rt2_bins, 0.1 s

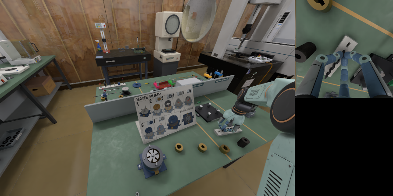R 421 -287 41, 0 0 -100, 98 20 0, 3, tips 0 -11 147, 8 5 146, -6 5 145. Base. Camera 68 207 571, 79 -3 -62, -3 -100 0

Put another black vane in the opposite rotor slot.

0 128 128 133 128 128 128 255 128 128 128 128 128 128 128 128 128 128 128 128
